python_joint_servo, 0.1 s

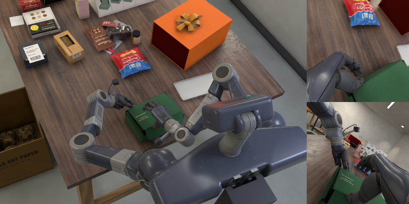R joints 2 83 -125 111 3 -92 126, 444 57 135, 52 17 -84, 83 13 54, 73, tips 15 1 124, 21 89 126, 4 90 125, -12 91 122, -27 92 108. L joints 36 70 -99 55 120 -50 24, 577 90 59, -40 -73 -56, -86 9 50, 8, tips 15 -36 124, 23 -59 126, 6 -59 125, -10 -40 66, -21 -39 60. Torso joints 691. Base. Camera -299 502 1496, 49 -30 -82, -39 -91 10
right.servo_j([0.038, 1.445, -2.175, 1.937, 0.045, -1.599, 2.197])
right.gripper.move(0.073)
right.move_thumb(0.015, 0.001, 0.124)
right.move_index(0.021, 0.089, 0.126)
right.move_middle(0.004, 0.090, 0.125)
right.move_ring(-0.012, 0.091, 0.122)
right.move_little(-0.027, 0.092, 0.108)
left.servo_j([0.620, 1.229, -1.734, 0.962, 2.102, -0.866, 0.422])
left.gripper.move(0.008)
left.move_thumb(0.015, -0.036, 0.124)
left.move_index(0.023, -0.059, 0.126)
left.move_middle(0.006, -0.059, 0.125)
left.move_ring(-0.010, -0.040, 0.066)
left.move_little(-0.021, -0.039, 0.060)
torso.move(0.691)
base.move(0.000, 0.000, 0.000)

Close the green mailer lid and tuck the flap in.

right.servo_j([0.030, 1.439, -2.204, 1.894, 0.017, -1.578, 2.222])
right.gripper.move(0.074)
right.move_index(0.021, 0.090, 0.126)
right.move_ring(-0.012, 0.090, 0.122)
left.servo_j([0.619, 1.228, -1.734, 0.962, 2.102, -0.866, 0.421])
left.gripper.move(0.013)
left.move_thumb(0.014, -0.031, 0.125)
left.move_index(0.023, -0.060, 0.126)
left.move_ring(-0.010, -0.040, 0.067)
